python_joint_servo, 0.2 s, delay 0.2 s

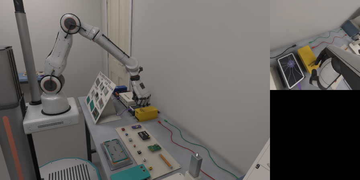R joints 13 16 113 -27 43 51, 588 -117 114, -8 35 -93, 46 -82 -35, 8, tips 24 46 155, 25 88 157, 9 61 105, -14 57 94, -30 56 85. Torso joints 490. Base. Camera 96 -1029 590, 42 84 -33, 90 -44 4
arm.servo_j([0.226, 0.278, 1.971, -0.463, 0.751, 0.888])
arm.gripper.move(0.008)
arm.move_thumb(0.024, 0.046, 0.155)
arm.move_index(0.025, 0.088, 0.157)
arm.move_middle(0.009, 0.061, 0.105)
arm.move_ring(-0.014, 0.057, 0.094)
arm.move_little(-0.030, 0.056, 0.085)
torso.move(0.490)
base.move(0.000, 0.000, 0.000)

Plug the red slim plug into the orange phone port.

arm.servo_j([0.344, 0.340, 1.911, -0.145, 0.567, 0.379])
arm.move_middle(0.009, 0.062, 0.105)
arm.move_ring(-0.014, 0.058, 0.094)
arm.move_little(-0.029, 0.055, 0.084)
